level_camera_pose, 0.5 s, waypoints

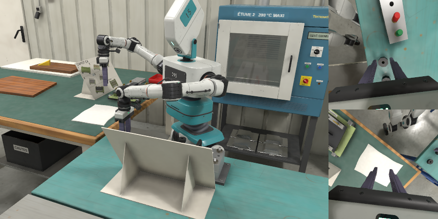R -355 500 1700, 0 100 0, 11 0 -99, 45. L -195 698 1344, 0 100 0, -33 0 -94, 49. Base. Camera 1622, 1 37 93, 100 -1 0
R411625675500600500511500401045 L451674586500600500467500406049 B500500500

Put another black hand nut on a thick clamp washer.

R411625675500600500512500401045 L451676586499600500467500406022
